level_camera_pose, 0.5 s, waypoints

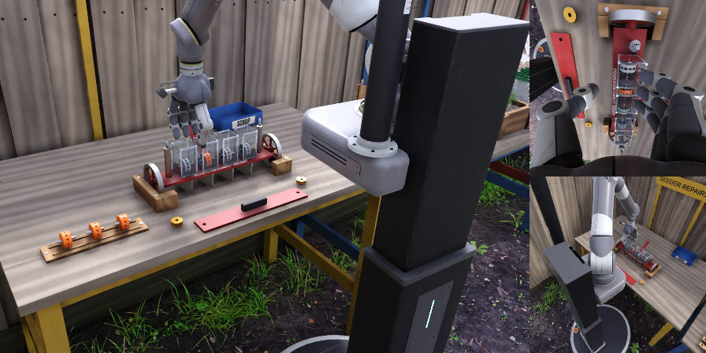R -174 537 1230, 1 100 0, -59 1 81, 65, tips 0 -45 175, 30 43 178, 0 43 178, -30 43 178. Base. Camera 719, 2 47 88, 100 -4 0
R457634558501600500441501581065t500500500i500500500m500500500r500500500 B500500500

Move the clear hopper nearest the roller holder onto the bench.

R449635560500600500441500580065
